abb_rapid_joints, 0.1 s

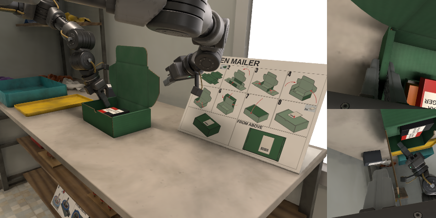R joints 76 41 -89 70 -42 42 44, 630 -190 183, 5 86 -51, -100 6 0, 0. L joints 88 16 -120 98 -55 -30 -14, 571 130 53, 42 -2 -91, -5 -100 0, 9. Torso joints 802. Base. Camera 21 -817 354, 65 70 -29, 73 -69 0
T_ROB_R: MoveAbsJ [76.4,40.7,-88.5,69.7,-42.1,41.9,44.3], vmax, fine, tool0;
T_ROB_R: g_MoveTo 0.0;
T_ROB_L: MoveAbsJ [87.7,16.1,-119.6,97.7,-54.5,-30.1,-14.2], vmax, fine, tool0;
T_ROB_L: g_MoveTo 9.3;
Set_torso [801.5];
Set_base [0.0,0.0,0.0];

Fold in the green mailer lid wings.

T_ROB_R: MoveAbsJ [74.6,40.3,-86.0,74.2,-41.0,37.2,47.0], vmax, fine, tool0;
T_ROB_R: g_MoveTo 16.0;
T_ROB_L: MoveAbsJ [86.9,16.0,-120.1,96.8,-53.4,-30.2,-15.2], vmax, fine, tool0;
T_ROB_L: g_MoveTo 0.2;
Set_base [-0.1,0.0,0.0];
